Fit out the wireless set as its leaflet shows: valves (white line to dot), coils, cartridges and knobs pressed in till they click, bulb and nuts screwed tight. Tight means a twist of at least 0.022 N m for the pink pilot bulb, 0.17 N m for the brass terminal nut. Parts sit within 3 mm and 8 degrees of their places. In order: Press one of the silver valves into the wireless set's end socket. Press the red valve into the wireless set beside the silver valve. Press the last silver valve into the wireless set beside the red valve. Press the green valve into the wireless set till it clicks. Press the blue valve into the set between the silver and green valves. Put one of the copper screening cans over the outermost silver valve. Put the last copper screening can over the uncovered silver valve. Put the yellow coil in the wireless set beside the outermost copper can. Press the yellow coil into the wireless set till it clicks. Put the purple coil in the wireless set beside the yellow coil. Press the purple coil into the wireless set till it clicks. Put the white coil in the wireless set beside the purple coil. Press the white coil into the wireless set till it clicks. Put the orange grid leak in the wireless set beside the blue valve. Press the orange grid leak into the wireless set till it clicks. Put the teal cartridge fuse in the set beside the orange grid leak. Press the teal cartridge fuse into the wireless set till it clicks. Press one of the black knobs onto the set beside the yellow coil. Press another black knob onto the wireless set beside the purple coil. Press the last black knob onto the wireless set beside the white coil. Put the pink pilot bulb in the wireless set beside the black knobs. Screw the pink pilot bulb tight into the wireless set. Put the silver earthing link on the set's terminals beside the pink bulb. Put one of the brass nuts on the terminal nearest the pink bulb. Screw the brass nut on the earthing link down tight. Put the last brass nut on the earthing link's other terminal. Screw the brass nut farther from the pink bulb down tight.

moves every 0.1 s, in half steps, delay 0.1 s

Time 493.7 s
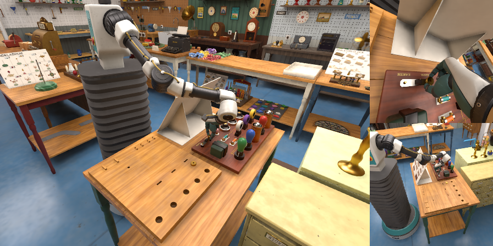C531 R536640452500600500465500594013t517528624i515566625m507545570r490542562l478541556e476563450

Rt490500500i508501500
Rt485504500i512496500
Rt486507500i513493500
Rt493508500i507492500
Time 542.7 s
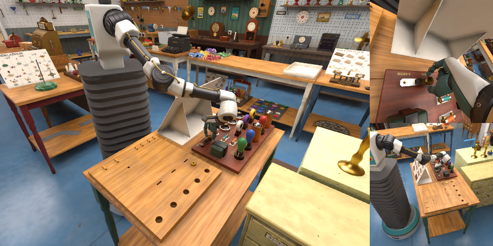C531 R536641452500600500465500594010t503529624i528564625m507545570r490542562l478541556e477563450

Rt508512499i494489497
Rt509512499i493489497
Rt511508500i495492498
Rt511507499i495492497
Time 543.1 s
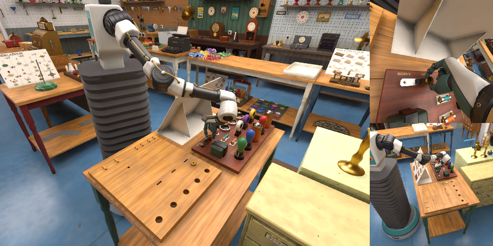C531 R536641452500600500465500594001t502536624i528558625m507545570r490542562l478541556e477563450

Rt511508498
Rt512509497i494491496
Rt512510497i494491496
Rt513510496i494490496
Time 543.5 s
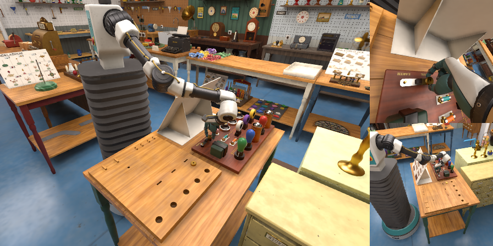C531 R536641452500600500465500594005t505533624i525560625m507545570r490542562l478541556e477563450

Rt512512496i495489496
Rt511513496
hold
Rt503510497i500491497
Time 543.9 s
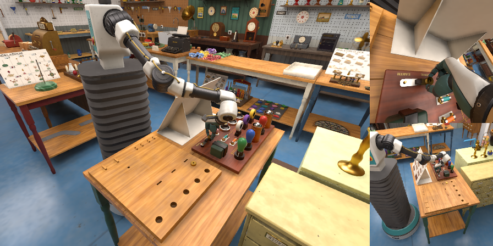C531 R536641453500600500465500594010t513530624i516563625m507545570r490542562l478541556e477563451

Rt502502499i500499499
Rt501496500i499505500
hold
Rt500497500
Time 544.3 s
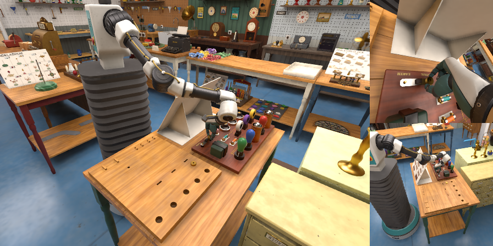C531 R536641452500600500465500594012t516528624i515565625m507545570r490542562l478541556e477563451

hold
Rt499499500i501500500
Rt500501500i500499500
Rt499500500i499500500m500500502r500499501l500500501
Ri499500500m499500502r500498504l500500502
hold
Rt500505500i501495500m500498503l501498503
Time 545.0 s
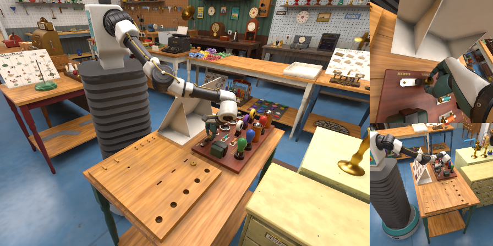C531 R536641452500600500465500594016t515526624i515568625m507545571r490541563l478541557e477563450

Rr500500501
Ri501495500m500499502
Rt500501500i500498500
Rt500505498i500494498m500500499r500500499l500500499
Rt500510497i501490497m500500497r500500497l500500497
Rt501511497i502489497l501500497
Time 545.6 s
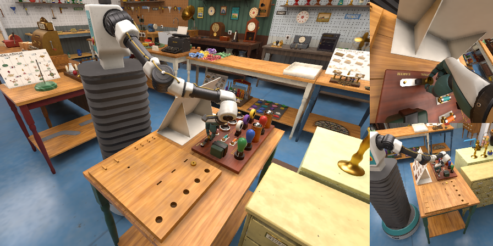C531 R536641452500600500465500594009t515529624i515564625m506543574r490540565l479539559e477563450

Ri502489497m500500497r500500497l501501497
Rm500500497r500500497l501501497
Rm500500497r500500497
Rm500500497r500500497l500500498
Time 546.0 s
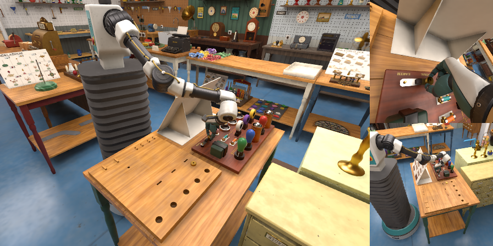C531 R536641452500600500465500594009t516530624i516564625m507544570r490540561l479540555e477563451

hold
Rm500500497r500501497l500500498
hold
Rm500500497l500501499
Rr499501499l500501499
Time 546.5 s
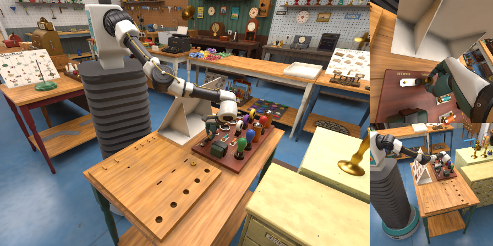C531 R536641452500600500465500594009t516530624i516564625m507544566r491540558l479540552e477563451

hold
Rm500501499r499501499l500501499
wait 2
Rr500502499
hold
R494494502
hold
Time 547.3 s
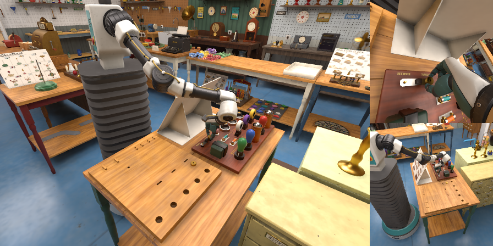C531 R536641452500600500465500594009t515530624i516564625m507545563r490543556l478542551e477563451

hold
Rt501512497i502489497
Rt500501499i500499499m500500502r500499501l500500501
Rt500495500i500505500m500500503r500499502l500499502
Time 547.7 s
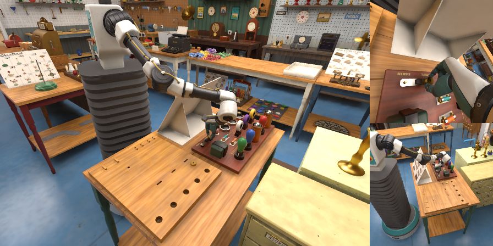C531 R536641452500600500465500594009t515530624i516564625m507545563r490543556l478542551e477563450

Rt497496500i503504500r500499503
Rt491499500i509501500m500500502l501499502
Rt487504500i513496500m500500502r500500502l501500502
Rt487507500i512493500
